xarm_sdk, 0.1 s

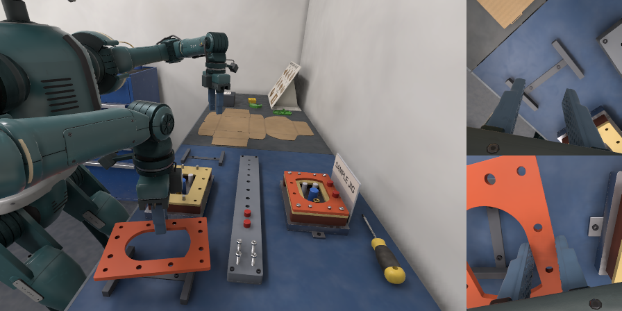R 363 -180 867, 0 0 -100, -22 98 0, 25. L 407 284 977, 0 0 -100, 60 -80 0, 42. Base. Camera 519 -551 1202, -5 90 -43, 100 7 4
right.set_servo_cartesian([363.5, -179.9, 866.7, 180.0, 0.1, -167.3])
right.set_gripper_position(192)
left.set_servo_cartesian([407.1, 283.9, 976.6, -179.9, 0.1, 36.7])
left.set_gripper_position(322)
base.move(0.0, 0.0, 0.0)

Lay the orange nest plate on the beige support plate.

right.set_servo_cartesian([358.0, -159.8, 877.7, 180.0, 0.1, -157.8])
right.set_gripper_position(2)
left.set_servo_cartesian([407.1, 284.1, 976.4, -179.9, 0.1, 36.8])
base.move(0.1, -0.1, 0.0)
